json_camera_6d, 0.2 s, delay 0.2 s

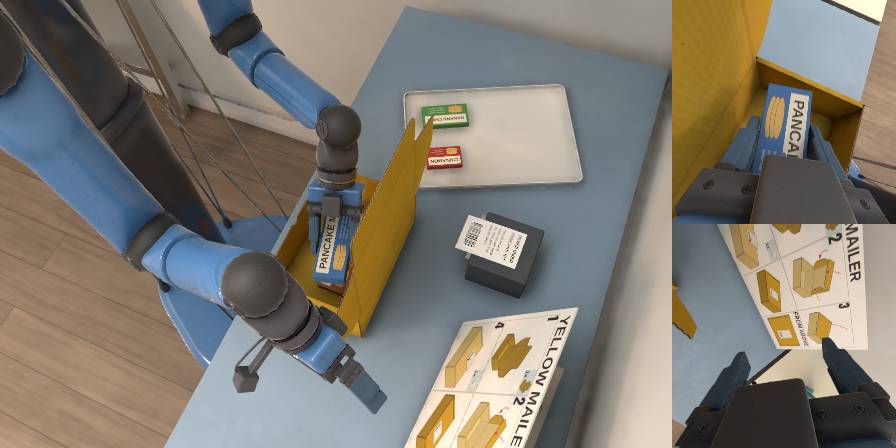R 19 214 824, 50 66 57, 60 21 -77, 94. L -3 43 1112, -3 92 38, -98 -11 17, 61. Base. Camera 1123, -10 -47 -88
{"right": {"position": [0.019, 0.214, 0.824], "rotation": [0.625, -0.726, 0.287, 0.599, 0.210, -0.773], "gripper": 0.094}, "left": {"position": [-0.003, 0.043, 1.112], "rotation": [-0.194, 0.369, -0.909, -0.980, -0.106, 0.166], "gripper": 0.061}, "base": [0.000, 0.000, 0.000]}

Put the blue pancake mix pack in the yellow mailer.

{"right": {"position": [0.019, 0.215, 0.824], "rotation": [0.625, -0.726, 0.287, 0.599, 0.210, -0.773], "gripper": 0.094}, "left": {"position": [0.004, 0.078, 1.177], "rotation": [-0.193, 0.368, -0.910, -0.980, -0.107, 0.165], "gripper": 0.047}, "base": [0.000, 0.000, 0.000]}
